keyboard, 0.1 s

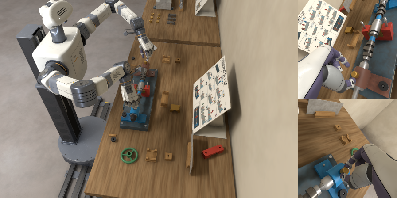R -82 998 864, 4 100 -2, 37 -3 -93, 3, tips 15 34 124, 16 60 126, 6 45 63, -10 43 56, -22 41 51. L -25 970 1259, -1 100 -2, -60 1 80, 17, tips 15 -24 124, 15 -70 126, 7 -43 74, -10 -40 66, -21 -39 59. Base. Camera 1145, 0 74 68, 100 0 0

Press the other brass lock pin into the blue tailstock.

R> f2 x3 L> x1
